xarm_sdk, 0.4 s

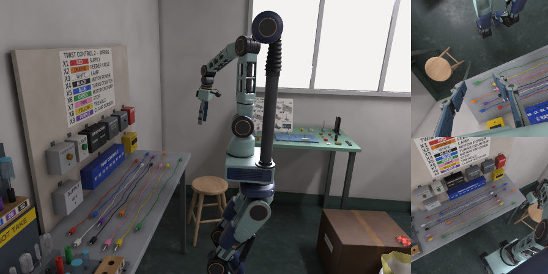R 260 -283 300, 10 -2 -99, 17 99 0, 70. Base. Camera 44 1430 744, 11 -95 -30, -99 -12 2
arm.set_servo_cartesian([260.2, -283.3, 299.8, 179.9, 6.1, 170.4])
arm.set_gripper_position(431)
base.move(0.0, 0.0, 0.0)

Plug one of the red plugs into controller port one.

arm.set_servo_cartesian([351.4, -278.6, 260.6, 179.8, 15.3, 157.7])
arm.set_gripper_position(164)
base.move(0.0, 0.2, 0.0)
